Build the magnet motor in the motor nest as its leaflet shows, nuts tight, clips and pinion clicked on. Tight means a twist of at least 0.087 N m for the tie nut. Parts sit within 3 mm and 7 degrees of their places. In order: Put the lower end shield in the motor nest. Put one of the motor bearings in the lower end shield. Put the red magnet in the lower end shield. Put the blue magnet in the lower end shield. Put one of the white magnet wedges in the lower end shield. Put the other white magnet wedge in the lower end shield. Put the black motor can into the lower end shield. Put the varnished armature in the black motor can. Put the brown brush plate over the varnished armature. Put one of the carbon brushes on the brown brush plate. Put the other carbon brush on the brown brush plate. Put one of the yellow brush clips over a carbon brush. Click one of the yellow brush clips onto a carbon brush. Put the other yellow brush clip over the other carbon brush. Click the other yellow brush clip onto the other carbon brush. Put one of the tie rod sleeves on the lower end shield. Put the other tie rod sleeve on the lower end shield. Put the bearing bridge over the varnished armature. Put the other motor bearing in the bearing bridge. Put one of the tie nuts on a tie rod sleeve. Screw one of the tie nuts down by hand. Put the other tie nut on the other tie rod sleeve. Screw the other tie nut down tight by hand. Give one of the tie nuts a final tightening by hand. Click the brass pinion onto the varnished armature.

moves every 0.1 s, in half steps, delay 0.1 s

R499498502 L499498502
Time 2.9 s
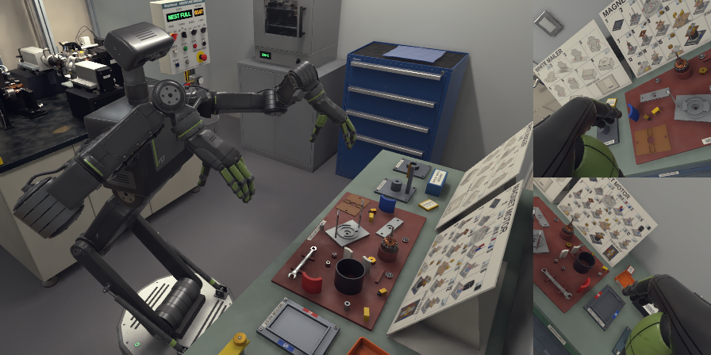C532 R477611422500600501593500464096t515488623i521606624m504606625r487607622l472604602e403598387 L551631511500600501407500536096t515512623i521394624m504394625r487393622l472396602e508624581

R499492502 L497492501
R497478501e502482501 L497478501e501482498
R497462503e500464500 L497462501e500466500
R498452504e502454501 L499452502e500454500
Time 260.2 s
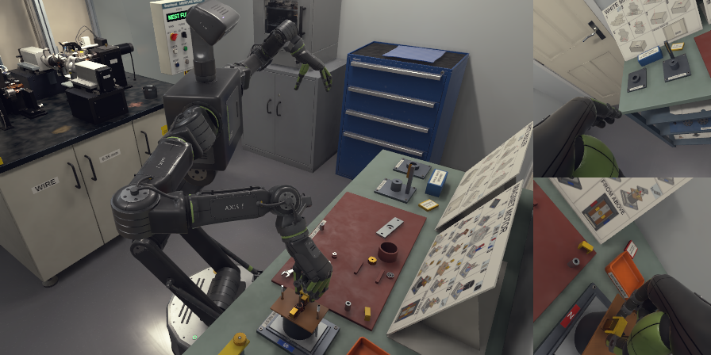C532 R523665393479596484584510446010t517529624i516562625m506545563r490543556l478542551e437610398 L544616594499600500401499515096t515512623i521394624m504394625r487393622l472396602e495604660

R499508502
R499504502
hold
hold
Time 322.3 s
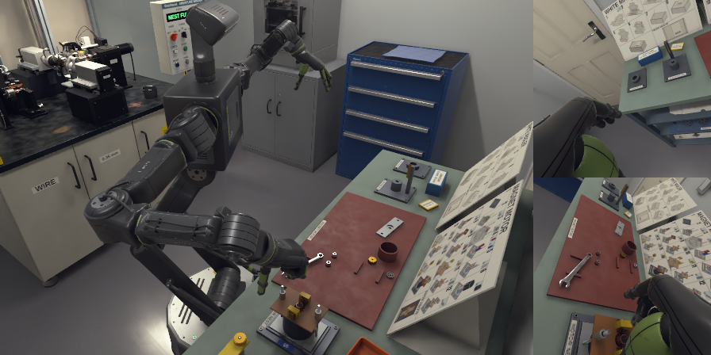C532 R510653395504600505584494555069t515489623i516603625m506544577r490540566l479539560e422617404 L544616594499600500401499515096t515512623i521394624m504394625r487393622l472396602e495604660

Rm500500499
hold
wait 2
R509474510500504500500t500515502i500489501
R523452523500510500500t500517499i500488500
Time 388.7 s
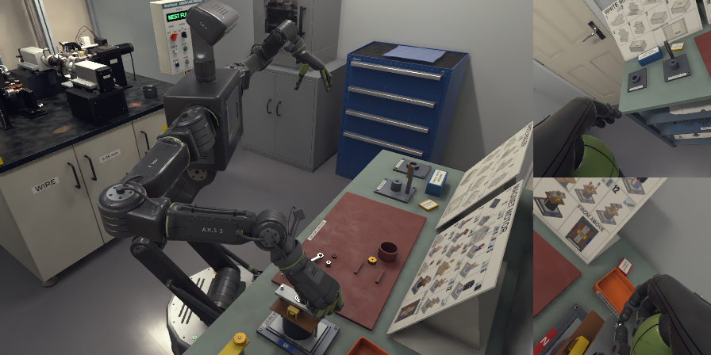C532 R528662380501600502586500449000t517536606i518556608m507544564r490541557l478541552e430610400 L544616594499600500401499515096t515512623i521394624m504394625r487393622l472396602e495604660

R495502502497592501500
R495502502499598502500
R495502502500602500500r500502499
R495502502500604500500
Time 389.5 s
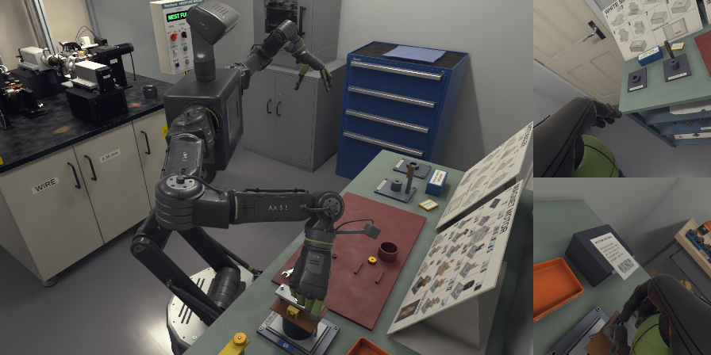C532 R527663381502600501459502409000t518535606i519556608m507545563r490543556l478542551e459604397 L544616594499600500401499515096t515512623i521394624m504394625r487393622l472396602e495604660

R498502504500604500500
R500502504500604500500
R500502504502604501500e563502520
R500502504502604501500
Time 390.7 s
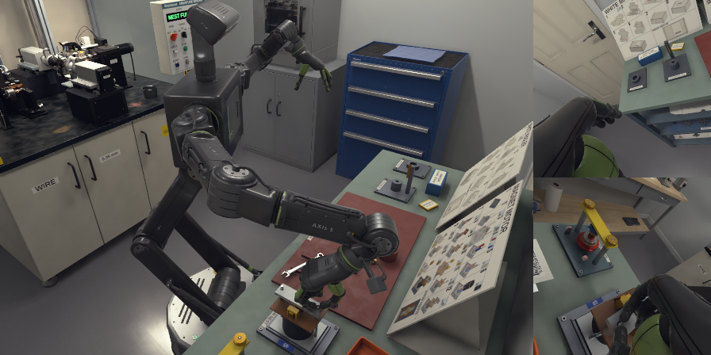C532 R528663382502600500400502508000t518535606i519556608m507545563r490543556l478542551e484602403 L545616594499600500401499515096t515512623i521394624m504394625r487393622l472396602e495604660

R499502502503492499500t500495501i499505500
R498500499503458499500e484488496
R496496498501420498500t500498500i499504500m500500501r500499501l500500501
R496494498500402500500t500501500m500499504r500498502l500498502
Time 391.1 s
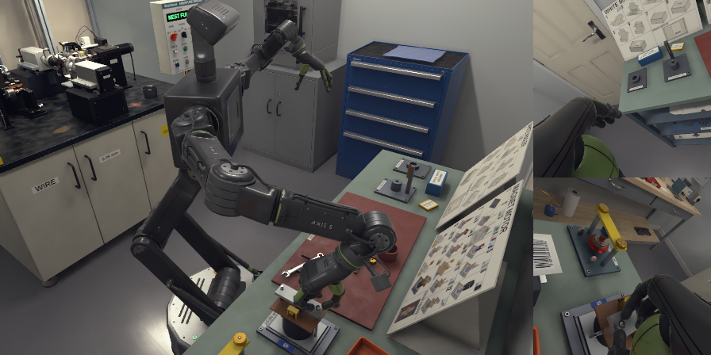C532 R528664382502600501401502487007t518530607i518560608m507545563r490543556l478542551e482601403 L545616593499600500401499515096t515512623i521394624m504394625r487393622l472396602e495604660

R496496498500398500500m500499505r500498504l500498504
R496498498500398500500m500500506l500500503
R496498498500398500500m500500506l501500503
R499498497500398500500m500500505r500499505
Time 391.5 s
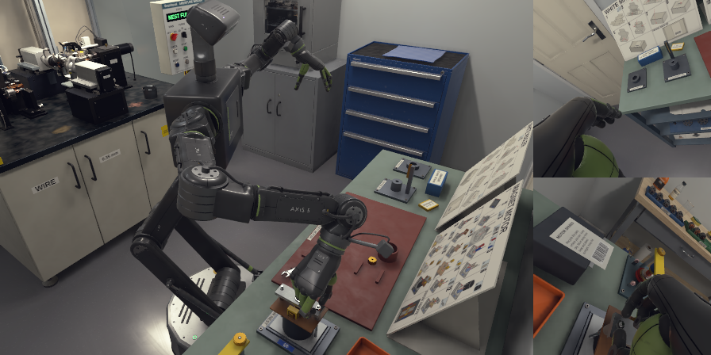C532 R527664382502600501438502422006t518532606i518562608m507544569r490541560l478540555e470600399 L544616594499600500401499515096t515512623i521394624m504394625r487393622l472396602e495604660

R499498497502398501500l500500502
R498498499502398501500m499500502r500500504l500500502
R498498499501398498500r500500502
R501498498501398498500r500500502l500500502
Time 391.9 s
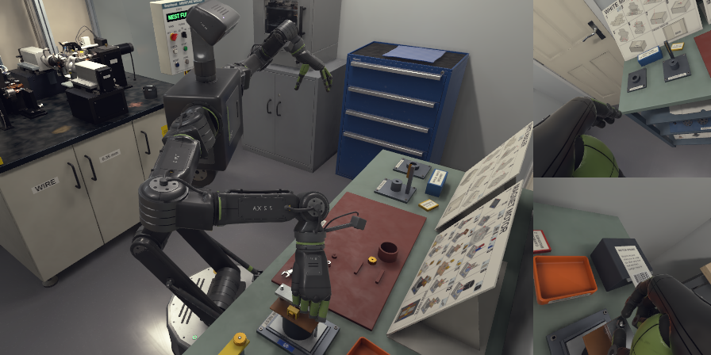C532 R527664381501600502509502400006t518532606i518563608m506543574r490540564l478540557e451604397 L544616594499600500401499515096t515512623i521394624m504394625r487393622l472396602e495604660

R501498498500400500500
R501498498501402498500e430528516
R501498498501406498500l501499501
R503498499503412499500
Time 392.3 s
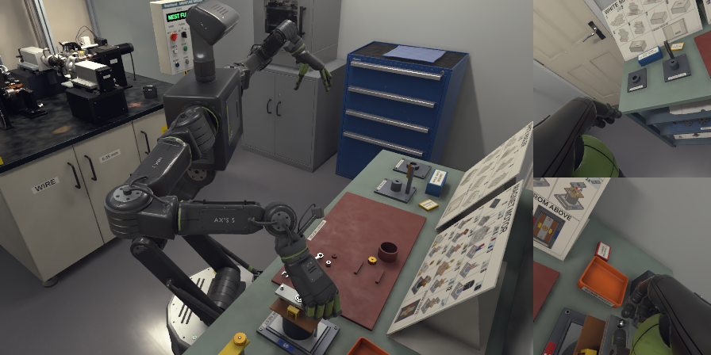C532 R527663381501600501574500433006t518532606i518563608m506543574r490540566l478540559e434610399 L544616594499600500401499515096t515512623i521394624m504394625r487393622l472396602e495604660

R502498501503418499500
R503498499503422499500
R503498499501422498500
R502498501501420498500
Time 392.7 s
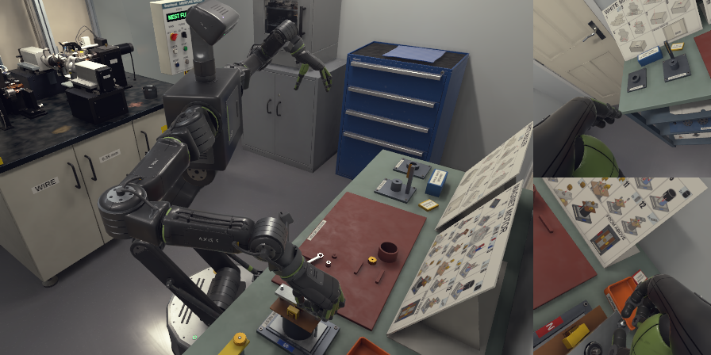C532 R528663380501600501599500487006t518532606i518563608m506543574r490540566l479539559e431611400 L544616594499600500401499515096t515512623i521394624m504394625r487393622l472396602e495604660

R502498501500416500500
R503496503500412500500
R503496503500406500500
R501498503500402500500
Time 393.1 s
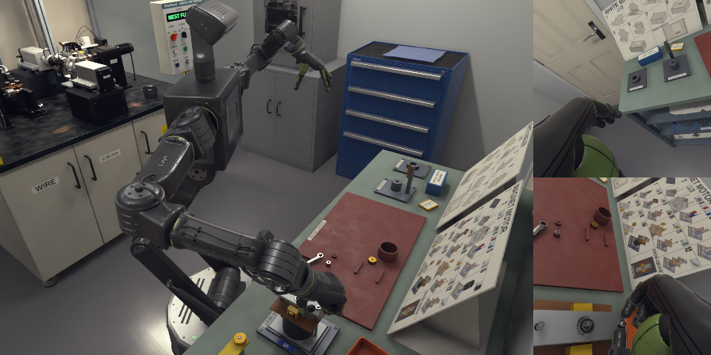C532 R528663380501600500588499548006t518532606i518563608m506543574r490540566l479539559e440608398 L544616593499600500401499515096t515512623i521394624m504394625r487393622l472396602e495604660

R502498505501418498500
R502498505503456499500
R498496504500486500500
hold
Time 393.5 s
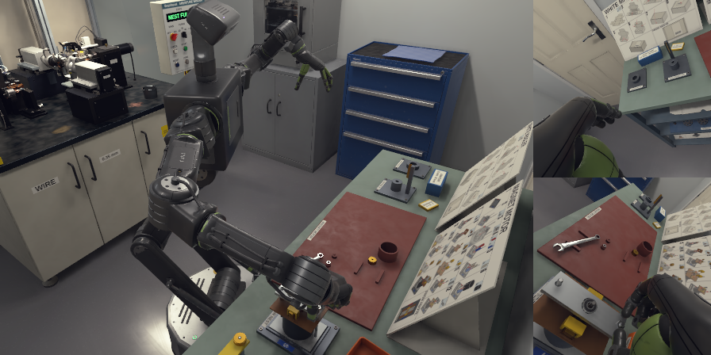C532 R529663381502600501557498582006t518532606i518563608m506543574r490540566l479539559e456604397 L545616593499600500401499515096t515512623i521394624m504394625r487393622l472396602e495604660

hold
R498498499499482502500
R498496499499466502500t500505500i501495500
R501496503500474500500
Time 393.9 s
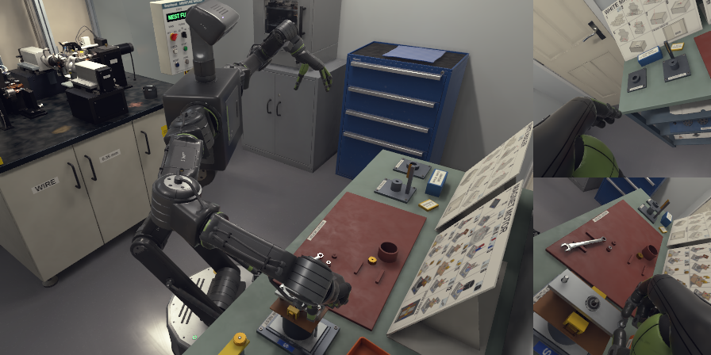C532 R529663381501600500549499587006t518532606i518562608m506543574r490540566l479539559e458604397 L544616593499600500401499515096t515512623i521394624m504394625r487393622l472396602e495604660

Ri501495500
Ri500494500
Rt499496500i500495500
Rt500498499i500499499
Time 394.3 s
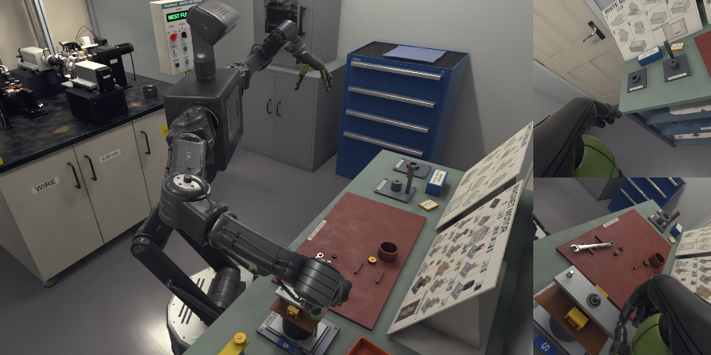C532 R529663381502600500542499591000t518536607i518557609m506543574r490540566l479539559e461603397 L544616593499600500401499515096t515512623i521394624m504394625r487393622l472396602e495604660

Rt500501498i501497497m500500499r500500499l500500499
Ri501497497m500500497r500500497l500500497
Rt500503499i500496498
Rt500504499i500495498m500500497r500500497
R498498499500508500500i501495498m500500497r500500497l501501498
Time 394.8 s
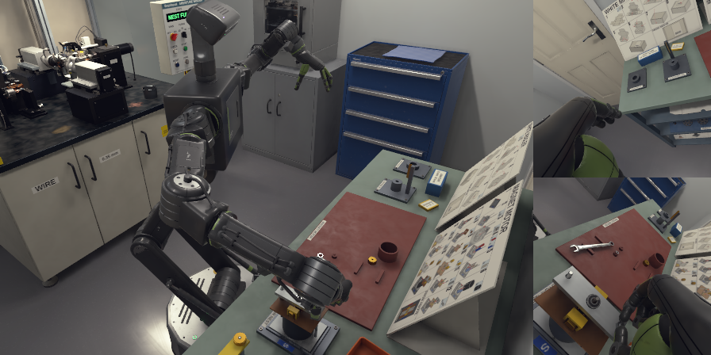C532 R529663381501600500542499591000t518535605i519556608m506543571r490540564l479539557e461603397 L545616594499600500401499515096t515512623i521394624m504394625r487393622l472396602e495604660

R496498498500544500500t501505498i501494497m500500497l501501498
R497498497498582499500t501506497i501493496m500500497r500500497l501501498
R495500496498600499500m500500497r500500497l500500498
R494500498501602498500m500500497l500500498
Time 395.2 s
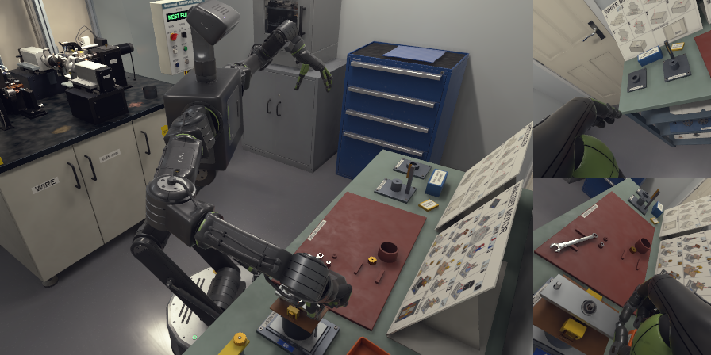C532 R529662381501600500568500574000t518535606i519556608m506544568r490540561l479540555e451605397 L545616594499600500401499515096t515512623i521394624m504394625r487393622l472396602e495604660

R494500498501596498500m500500497r500501498l500500498e418528515
R494500498501588498500m500501498r500501498l500501498
R494500500499584497500m500501498
R494500500498582499500
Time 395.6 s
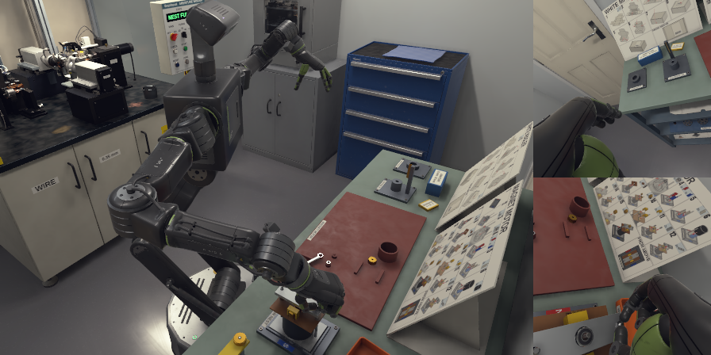C532 R528662380501600501599499513000t518535606i519556608m506544564r490541558l479541552e434610399 L544616594499600500401499515096t515512623i521394624m504394625r487393622l472396602e495604660

R494500500500580500500t500506497r499501499l500501499
R494500500500582500500e497504503
R494500500500584500500
R495500502500588500500r500502499
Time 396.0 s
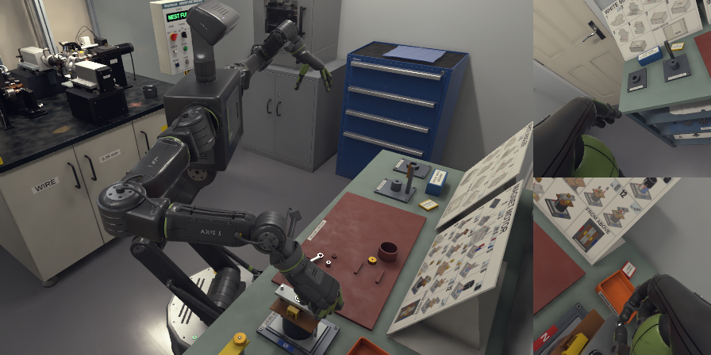C532 R528662380501600501589499455000t518535606i519556608m506545563r490541556l478542551e430610400 L544616594499600500401499515096t515512623i521394624m504394625r487393622l472396602e495604660

R495500502500596500500
R495500502500604500500
R495500502497606501500
R496500505497606501500
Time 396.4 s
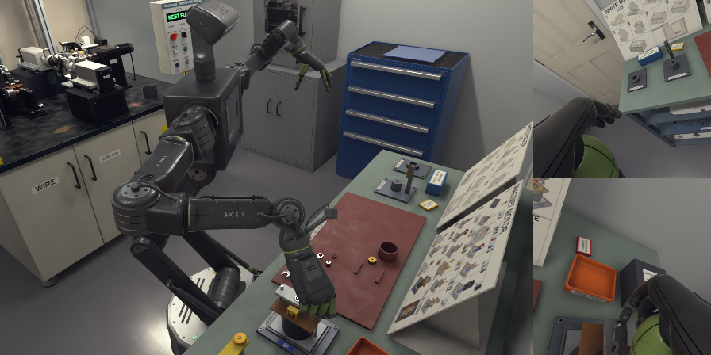C532 R527663380502600502539501408000t518535606i519556608m506545563r490543556l478542551e440607398 L544616594499600500401499515096t515512623i521394624m504394625r487393622l472396602e495604660

R496500505500608500500
R497500503500608500500e601478507
R498500504500606500500
R498500504500606500500
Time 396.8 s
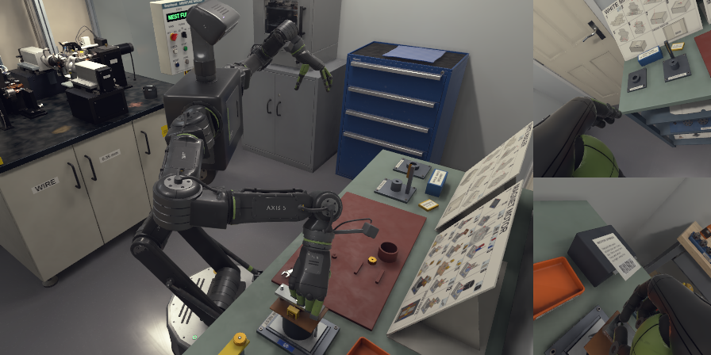C532 R527663381502600501461502408000t518535606i519555607m506544563r490543556l478542551e460603397 L545616594499600500401499515096t515512623i521394624m504394625r487393622l472396602e495604660

R500500504500606500500
R500500504500606500500e572500519
R501502503500606500500e561496521
R501500503500596500500e552492520
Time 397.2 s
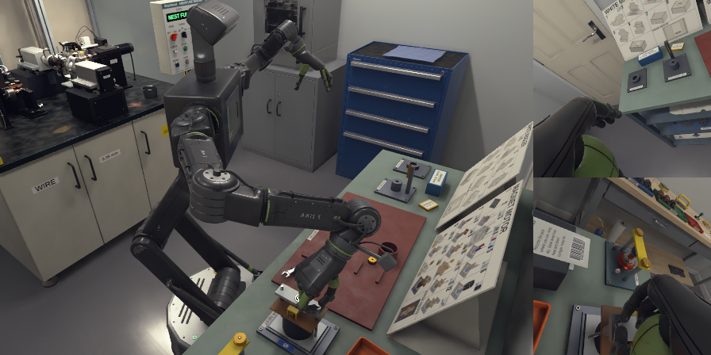C532 R527663382502600501407502463000t518535606i519555608m506544563r490543556l478542551e477602401 L545616594499600500401499515096t515512623i521394624m504394625r487393622l472396602e495604660

R499500502500558500500
R498500499501520498500
hold
hold
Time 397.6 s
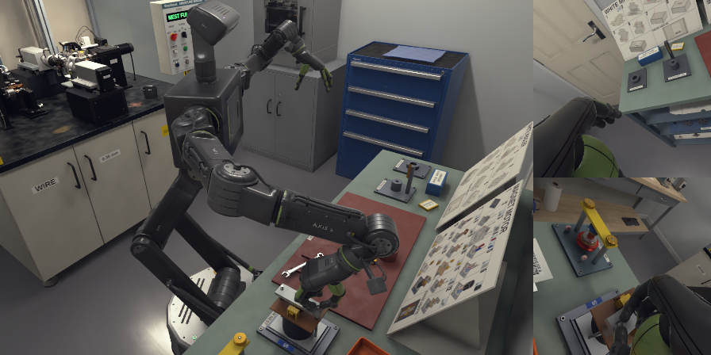C532 R527664382501600501400501508000t517535606i519555608m506544563r490543556l478542551e484601404 L545616594499600500401499515096t515512623i521394624m504394625r487393622l472396602e495604660

Rt500505498i501495498
R499502502t500501499i500499499
Rt500499500i500501500
R499500502500492500500t500496500i500504500
R498500499500458500500t500495502i499504500
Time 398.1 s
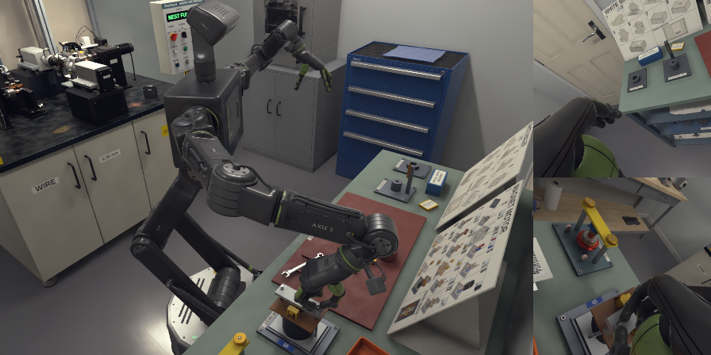C532 R528664383502600501400502507001t518534605i519556607m506544563r490543556l478542551e484601404 L544616594499600500401499515096t515512623i521394624m504394625r487393622l472396602e495604660

R497496497501420498500t500497500i499505500m500500501
R494496498501402498500t500501500m500499505r500499502l500499501
R494496498500398500500m500498507r500498506l501498505e442492482
R496496498500398500500t500501500m500499507r500498504l501497505
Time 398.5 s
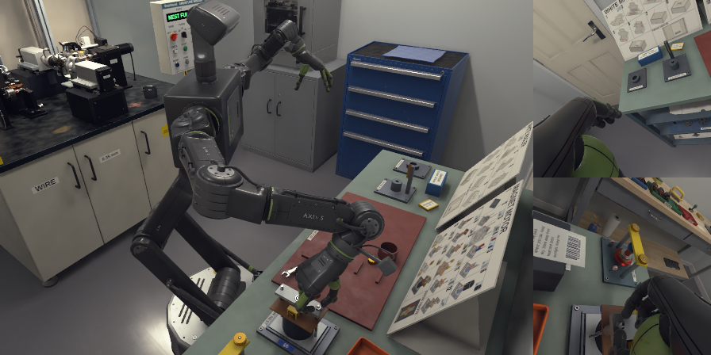C532 R527664382502600502413503451006t518531606i518561607m506544566r490542557l478542551e477600401 L545616594499600500401499515096t515512623i521394624m504394625r487393622l472396602e495604660

R498496499500398500500m500500506r500497504l501498506
R498498499500398500500m500501504r500499505l500500503
R499498497500398500500m500500502l500500503
R499498497501398498500m500501502r500501503
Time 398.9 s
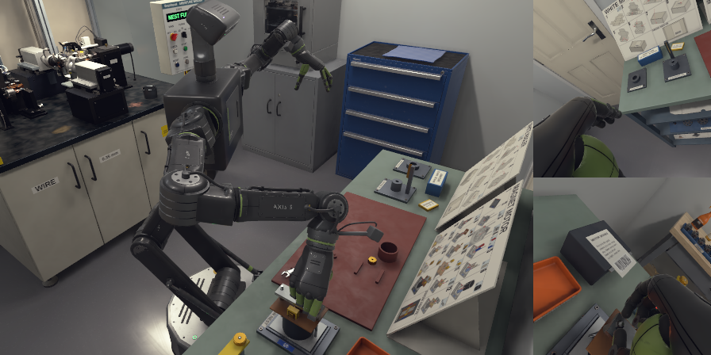C532 R527664381501600502471502404006t518532606i518562608m506543573r490540563l479539558e461601397 L545616594499600500401499515096t515512623i521394624m504394625r487393622l472396602e495604660

R499498497501398498500
R498498499500398500500r500500501l500500501
R500498500500400500500e418532515
R501498498501402498500
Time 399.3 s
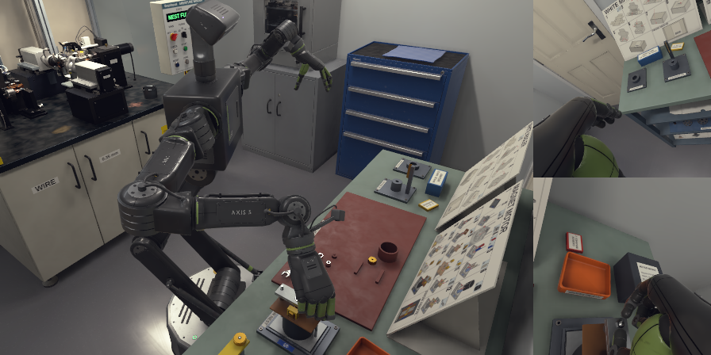C532 R527663381500600501546501411006t518532606i518562608m506544574r490540566l478539559e441607398 L544616594499600500401499515096t515512623i521394624m504394625r487393622l472396602e495604660

R503500499501406498500
R501500498501412498500e466498508
R503498499503418499500
R503498499503422499500
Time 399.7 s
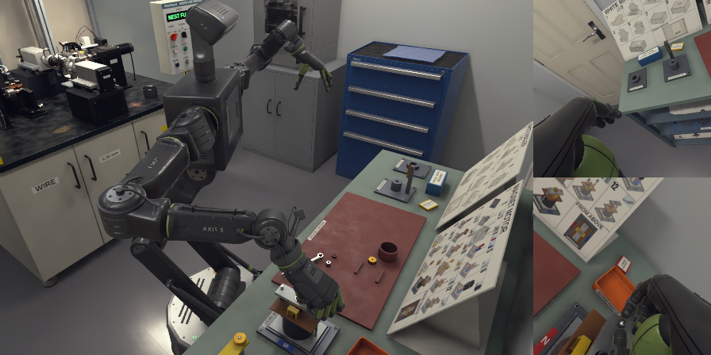C532 R527663381501600500591499460006t518532606i518562608m506544574r490540566l478539560e430611400 L544616594499600500401499515096t515512623i521394624m504394625r487393622l472396602e495604660

R503496499503422499500
R502498501501420498500
R503498503500416500500
R503498503500412500500
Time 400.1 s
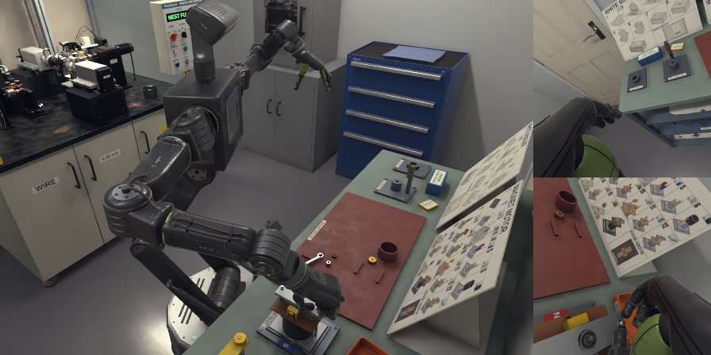C532 R528663380501600501599499516006t518532606i518562608m506544574r490540566l478539560e433609399 L544616593499600500401499515096t515512623i521394624m504394625r487393622l472396602e495604660

R501496503500406500500
R501498503500402500500
R502496505501416498500
R502496505500456500500
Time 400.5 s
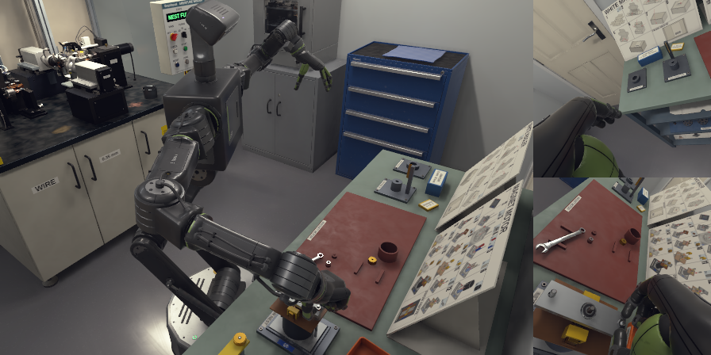C532 R529663381502600500566499575006t518532606i518562608m506544574r490540566l478539560e449605397 L544616593499600500401499515096t515512623i521394624m504394625r487393622l472396602e495604660

R499498502500488500500
hold
hold
R497496501499488502500e514490502 Le500502500
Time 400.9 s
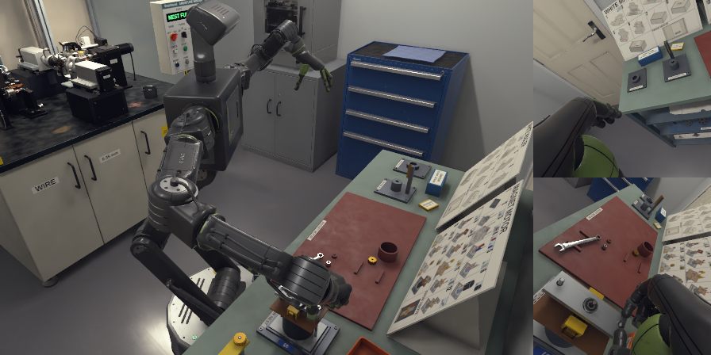C532 R529663381502600501557498582006t518532606i518562608m506544574r490540566l478539560e456605397 L544616593499600500401499515096t515512623i521394624m504394625r487393622l472396602e495604660

R499496502499478502500t500505500i501495500
R501498503498484499500
R498500504500494500500
Rt500500501i500495500
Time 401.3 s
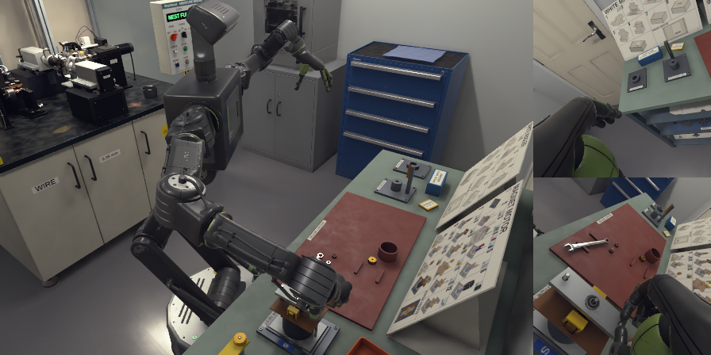C532 R529663381502600500548499588000t517536606i519558608m506544574r490540566l478539560e459603397 L545616593499600500401499515096t515512623i521394624m504394625r487393622l472396602e495604660

Rt500497500
Ri499500500
Rt501501498i501498498m500500499r500500499l501500499
Rt501504498i501497497m500500497r500500497l501500497
Rt501505498i501496498
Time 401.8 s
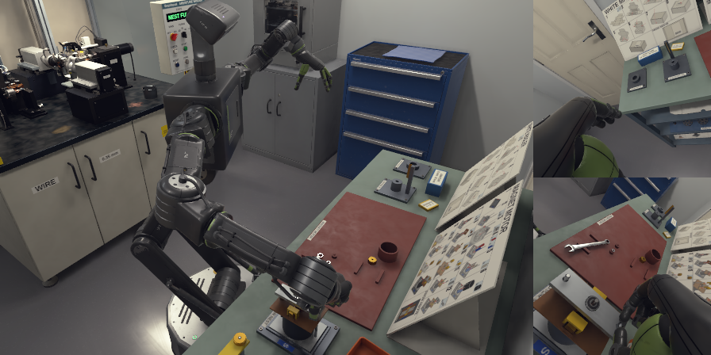C532 R529663381502600500548499588001t517534606i519556608m506544574r490540566l478539559e459603397 L544616594499600500401499515096t515512623i521394624m504394625r487393622l472396602e495604660

Ri500495498m500500497r500500497l500500497
R497498501498508499500t500505498m500500497r500500497l500500498
R496498498498546499500t500506498i501494497m500500497l501501498
R497500497500586500500t500507497i501493496m500500497r500500497l501501498
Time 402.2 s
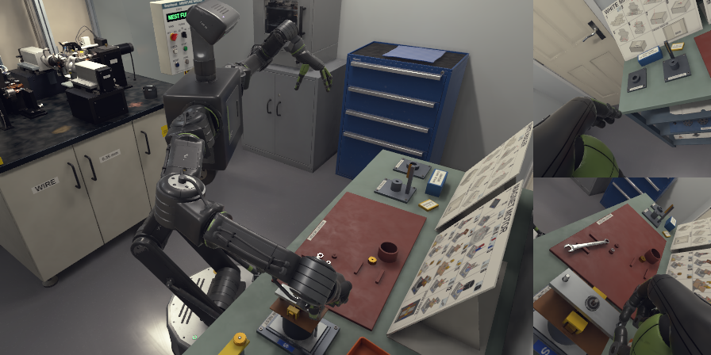C532 R529663381502600500550499587000t518535606i519556608m506544570r490540562l479539556e458603397 L545616594499600500401499515096t515512623i521394624m504394625r487393622l472396602e495604660

R495500496500600500500t501507497m500500497l500501498
R494500498498598499500m500500497r500501497l500500498e408528513
R494500498499592497500 Le496498500
R494500498501586498500m500500497l500501498e443518513
